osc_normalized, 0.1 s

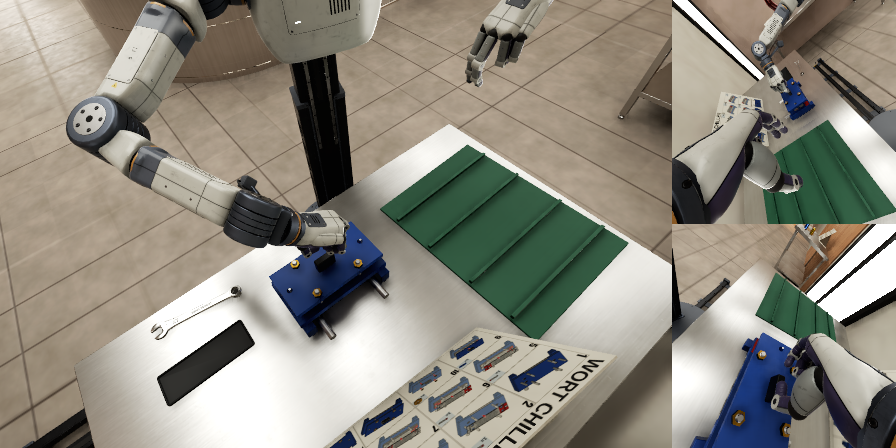R 516 -142 133, 1 0 -100, -20 98 0, 13, tips 17 27 106, 17 67 108, 7 43 74, -10 40 66, -21 39 60. L 387 243 347, 0 0 -100, -37 93 0, 70, tips 15 -5 125, 24 -89 125, 6 -89 125, -10 -40 66, -22 -40 59. Base. Camera 898 -171 745, -57 9 -82, 29 95 -10

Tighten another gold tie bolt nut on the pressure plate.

[0.123, -0.073, -0.024, -0.001, -0.005, 0.044, 0.73, 0.000, 0.000, 0.000, 0.000, 0.000, 0.000, 0.000, 0.000, 0.000, 0.000, 0.000, 0.000, 0.000, 0.000, 0.000, 0.000, 0.000, 0.000, 0.000, 0.000, 0.000, -0.46, 0.000, 0.000, 0.000, 0.000, 0.000, 0.000, 0.000, 0.000, 0.000, 0.000, 0.000, 0.000, 0.000, 0.000, 0.000, 0.000, 0.000, 0.000]
